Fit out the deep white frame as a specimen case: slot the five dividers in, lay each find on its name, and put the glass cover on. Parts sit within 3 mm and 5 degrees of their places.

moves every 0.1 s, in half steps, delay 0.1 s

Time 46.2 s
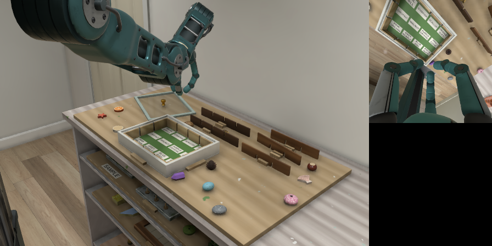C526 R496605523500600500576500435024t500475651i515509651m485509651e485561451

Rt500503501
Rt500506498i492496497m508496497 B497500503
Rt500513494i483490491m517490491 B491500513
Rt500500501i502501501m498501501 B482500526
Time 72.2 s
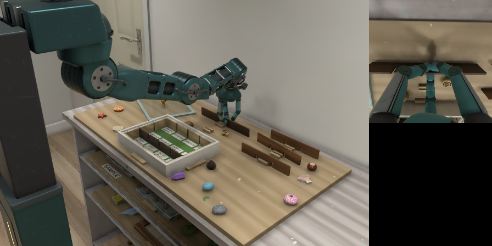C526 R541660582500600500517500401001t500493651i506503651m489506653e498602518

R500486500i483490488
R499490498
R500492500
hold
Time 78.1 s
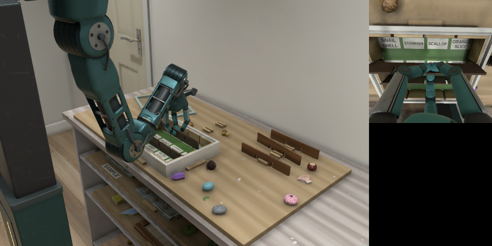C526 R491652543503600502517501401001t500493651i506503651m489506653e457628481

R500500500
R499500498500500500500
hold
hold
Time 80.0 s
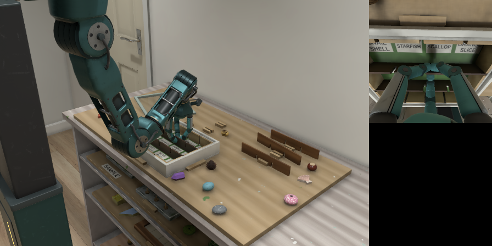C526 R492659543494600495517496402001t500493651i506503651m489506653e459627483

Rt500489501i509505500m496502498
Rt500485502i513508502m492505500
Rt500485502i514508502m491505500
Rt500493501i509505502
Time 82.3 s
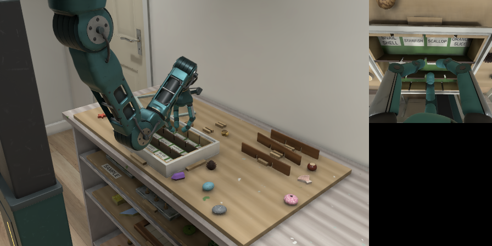C526 R492648543494600494517496402029t500478652i520511653m481511652e461622485

hold
hold
hold
R519498497500508500500
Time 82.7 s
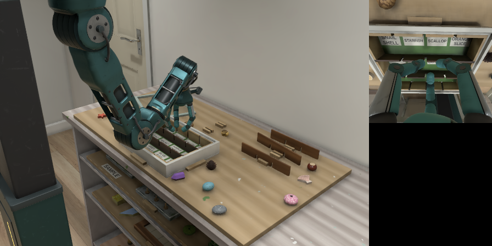C526 R492648543494600494517496402029t500478652i520511653m481511652e461622485

R542498494501516502500
R568500490503526501500
R586500488503534501500
R594498485501536502500
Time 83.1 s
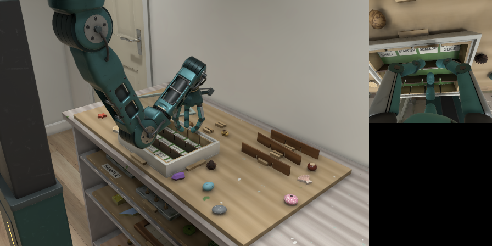C526 R503648542492600497502497400029t500478652i520511653m481511652e465621485

R595498484501536502500
R595498484503536501500
R594496485503536501500
R594496485503538501500
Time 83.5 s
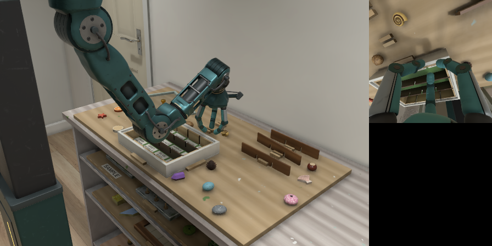C526 R524647538490599501475498403029t500478652i520511653m481511652e475617486

R595498487503538501500
R595498487503536501500
R594498485503536501500
R594498485503536501500
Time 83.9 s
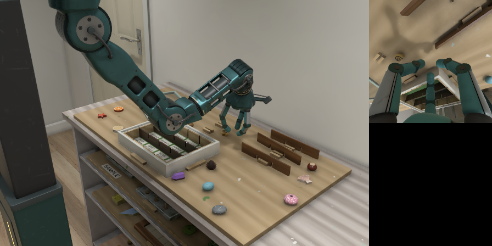C526 R545647535489599506449499414029t500478652i520511653m481511652e486611487

R594498485503536501500
R594498485502538499500
R592500486502538499500
R586508488503534501500
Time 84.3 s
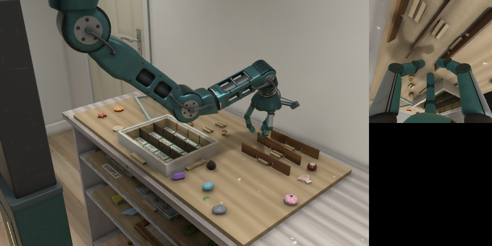C526 R566647532490599510426499432029t500478652i520511653m481511652e498602487

R574518488503528501500
R544524494502518499500
R516526499
R501518502
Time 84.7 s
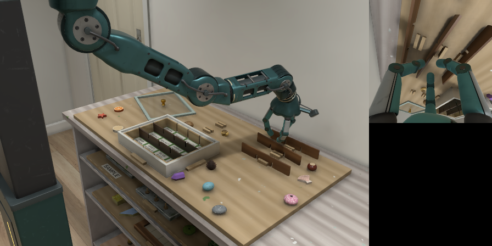C526 R579651530491599514416499446029t500478652i520511653m481511652e508590488

R498506501
hold
hold
hold
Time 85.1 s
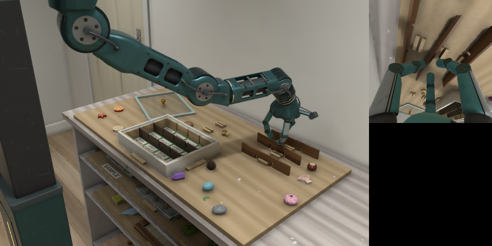C526 R579652530492599514416500446029t500478652i520511653m481511652e508589488

R500510500t500505500i496497500m504498500
R498522501t500506498i491495496m508496497
R499526503t500501500i498499500m501499500
R499526503t500503499i496498498m503498499
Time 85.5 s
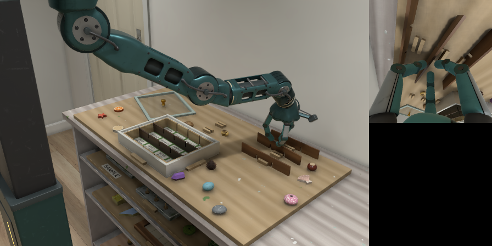C526 R579655530491599513416500446018t500482651i515508651m485509651e508589488

R500522500499500498500t500509496i489494494m511494494
R500518500t500501500i499499500m501500500
Rt500505498i493496497m507496497
Rt500502499i498499500m501499500
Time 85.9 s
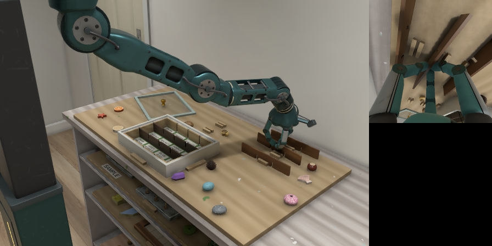C526 R579660530492599513416500446009t500485650i510506649m490506649e509587489

Rt500503499m503498499
Rt500501500i500500501m500500501
hold
Rt500507497i494496497m506496497
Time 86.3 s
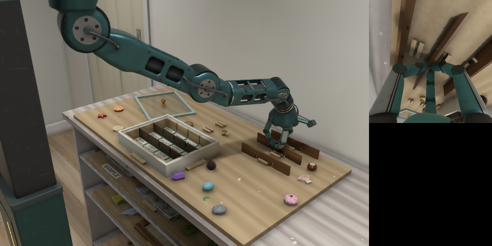C526 R579660530492599513416500446007t500486651i509505650m491505650e509587489

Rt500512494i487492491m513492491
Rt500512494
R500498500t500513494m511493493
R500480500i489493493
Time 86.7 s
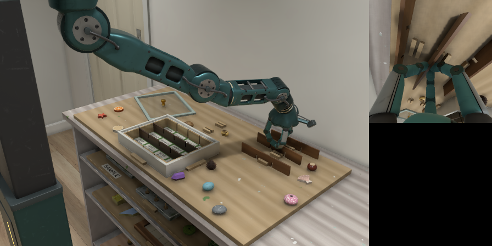C526 R579660530492599513416500446002t500487650i506504648m494504648e509587489

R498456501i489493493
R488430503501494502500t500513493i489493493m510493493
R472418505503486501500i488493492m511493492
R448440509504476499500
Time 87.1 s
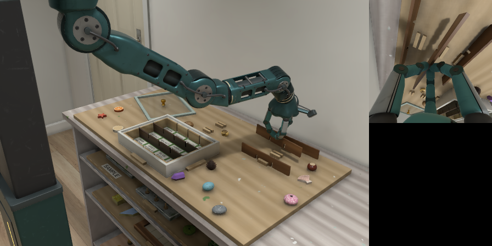C526 R577649531492599513417501444002t500487651i506503648m494504648e507591488

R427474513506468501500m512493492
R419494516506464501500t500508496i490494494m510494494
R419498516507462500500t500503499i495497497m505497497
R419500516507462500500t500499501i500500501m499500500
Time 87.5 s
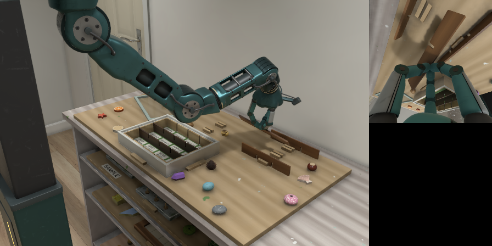C526 R562643533489598515433504426000t500491649i506503649m494504649e498601486

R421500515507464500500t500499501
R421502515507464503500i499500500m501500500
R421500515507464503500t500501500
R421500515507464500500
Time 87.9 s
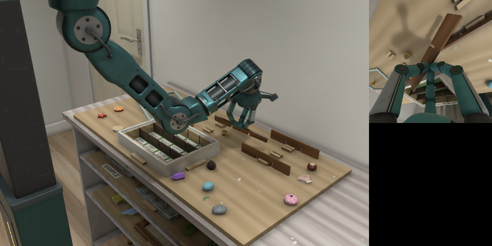C526 R544643537485597517456508411002t500489650i507504650m492504649e489609485

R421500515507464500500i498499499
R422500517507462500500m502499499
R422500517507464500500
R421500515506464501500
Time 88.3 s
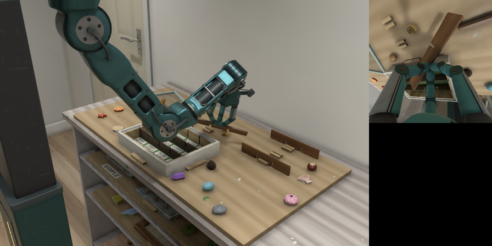C526 R526643540482597517483514403002t500490650i507504650m492504650e482614484

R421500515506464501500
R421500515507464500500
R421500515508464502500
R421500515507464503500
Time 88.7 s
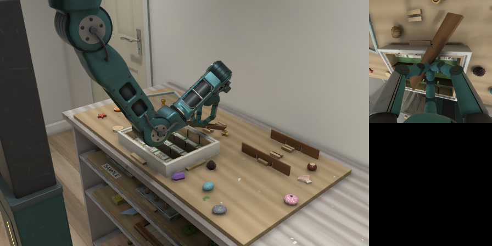C526 R509643544478596516510519402002t500490650i507504650m492504650e474618484

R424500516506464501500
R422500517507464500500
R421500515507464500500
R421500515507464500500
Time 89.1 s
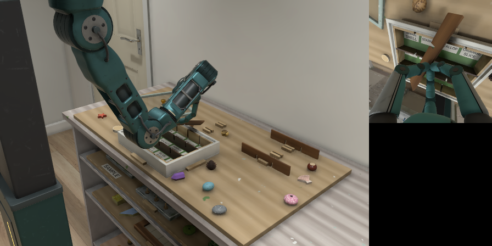C526 R491643547474595514536523410002t500490650i507504650m492504650e468620484

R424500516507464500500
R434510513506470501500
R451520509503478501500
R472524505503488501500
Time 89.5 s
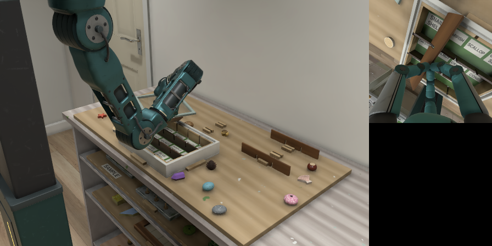C526 R476644550471595512557527422002t500490650i507504650m492504650e463622485

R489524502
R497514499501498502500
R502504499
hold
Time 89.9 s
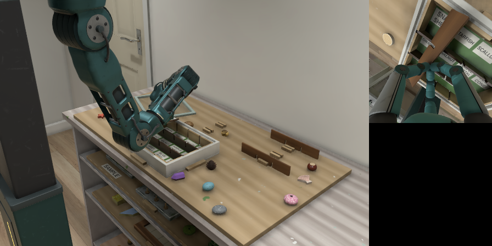C526 R473648550470595511560528425002t500490650i507504650m492504650e460623484

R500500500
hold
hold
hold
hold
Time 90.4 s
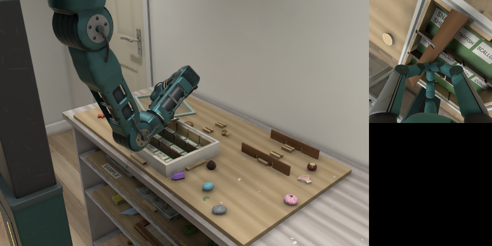C526 R473648550470595511560528425002t500490650i507504650m492504650e461622484

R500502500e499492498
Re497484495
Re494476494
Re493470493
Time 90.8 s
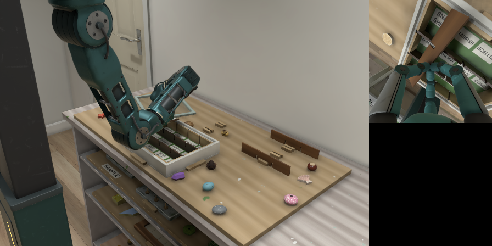C526 R473648550470595511560528425002t500490650i507504650m492504650e460621484

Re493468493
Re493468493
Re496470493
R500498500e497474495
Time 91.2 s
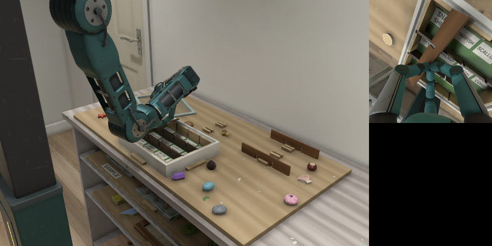C526 R473648550470595511560528425002t500490650i507504650m492504650e459614482

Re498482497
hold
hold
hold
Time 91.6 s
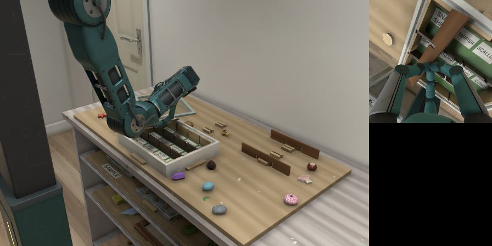C526 R473648550470595511560528425002t500490650i507504650m492504650e458610481

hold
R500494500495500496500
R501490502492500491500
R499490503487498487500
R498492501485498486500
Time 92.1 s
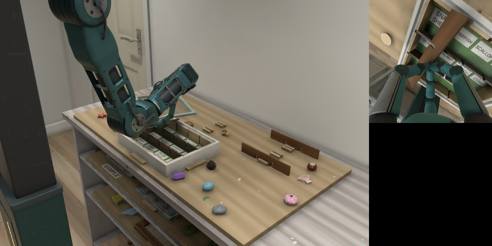C526 R473647550473596508561524424002t500490650i507504650m492504650e458610482

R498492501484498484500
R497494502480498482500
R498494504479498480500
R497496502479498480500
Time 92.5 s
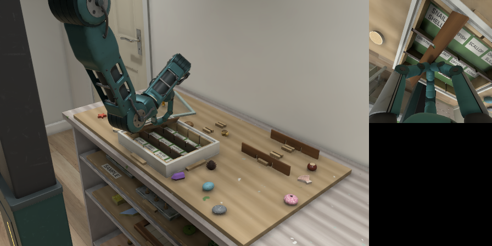C526 R473646550485599495564506423002t500490650i507504650m492504650e458609487

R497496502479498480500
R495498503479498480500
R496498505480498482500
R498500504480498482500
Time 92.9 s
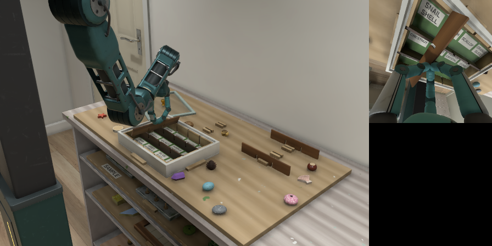C526 R473645550500598479564484425002t500490650i507504650m492504650e456607493

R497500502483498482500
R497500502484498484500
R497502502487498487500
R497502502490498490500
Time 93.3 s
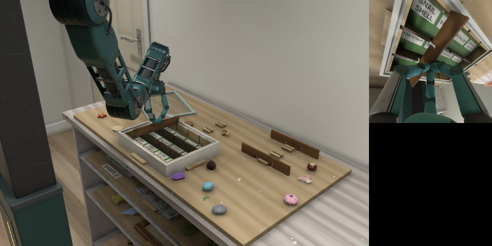C526 R473645551513593466562466429002t500490650i507504650m492504650e454605498

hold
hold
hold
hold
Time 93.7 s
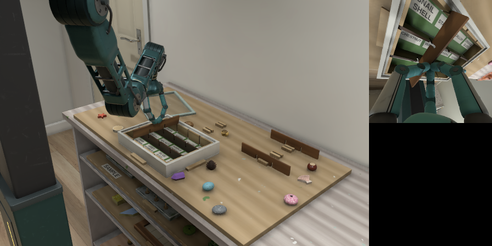C526 R472645551518591462561460432002t500490650i507504650m492504650e453604500

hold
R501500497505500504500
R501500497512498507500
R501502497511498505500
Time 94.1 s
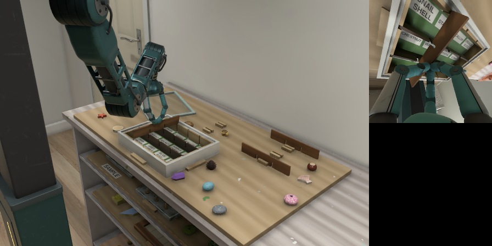C526 R472645551517592464561462431002t500490650i507504650m492504650e454605499

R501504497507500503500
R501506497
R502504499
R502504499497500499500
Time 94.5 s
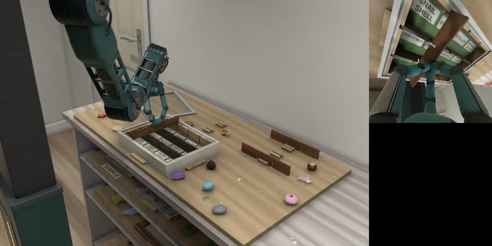C526 R472646550515594469563467429002t500490650i507504650m492504650e454606496

R500504500496500498500
R496502505490500492500
R493504507483500485500
R491508511479498483500
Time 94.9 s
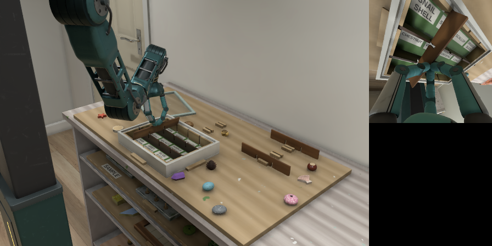C526 R472647551517592465562463431002t500490650i507504650m492504650e453605498

R491510511480500485500
R494506506488500489500t500501500
hold
hold
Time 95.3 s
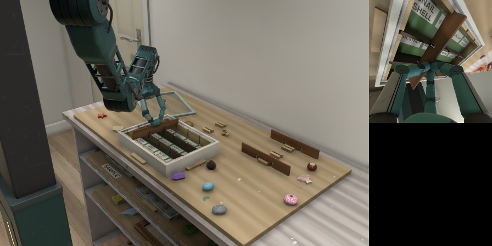C526 R471648552527584453557447437002t500490650i507504650m492504650e451602505

hold
Rt500501500i497498499
hold
Rm503498499
Rt500502499
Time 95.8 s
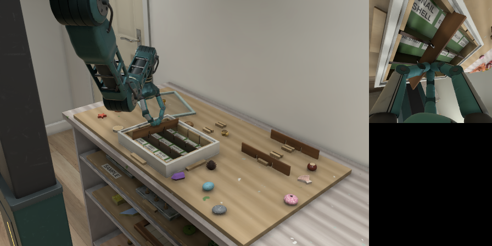C526 R471648552528584454557447437001t500490650i507504650m493504650e451602505

hold
R500500500500500500500
R502496499499500498500
R502496499498500497500
hold
R502502499501498497500
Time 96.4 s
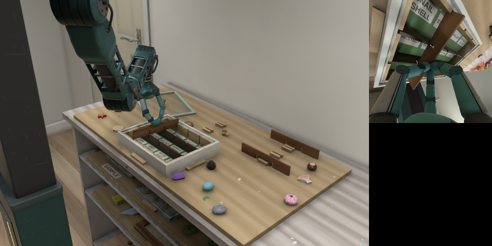C526 R471647552529583453556445438001t500490650i507504651m493504650e451602505

R500504500499498496500
R497506499498500494500
R496506501499500491500
R496508501498500489500
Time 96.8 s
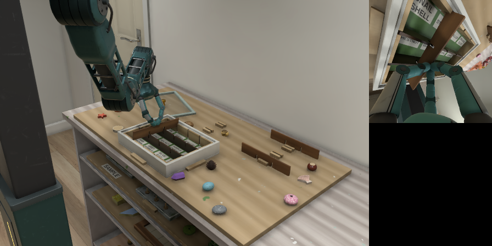C526 R471648552533582452554442439000t500491650i507504650m493504650e450602505

R497508502497500492500
hold
R498502501
hold
